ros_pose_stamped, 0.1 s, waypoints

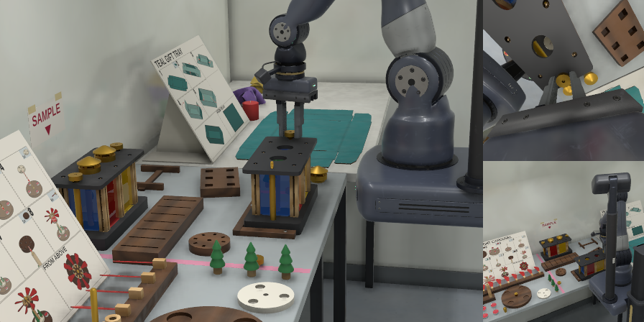R 335 -67 150, 0 0 -100, 96 -28 0, 27. Base. Camera 36 1616 620, 23 -93 -30, -97 -23 -3
pose: {position: {x: 0.3347, y: -0.0674, z: 0.1499}, orientation: {x: -0.799, y: -0.602, z: -0.002, w: 0.001}}
gripper: {position: 0.0265}
base: {forward: 0.0000, left: 0.0000, turn_left: 0.000}

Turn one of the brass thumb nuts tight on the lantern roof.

pose: {position: {x: 0.3347, y: -0.0680, z: 0.1503}, orientation: {x: -0.927, y: -0.375, z: -0.001, w: 0.000}}
gripper: {position: 0.0215}
base: {forward: 0.0000, left: 0.0002, turn_left: 0.000}
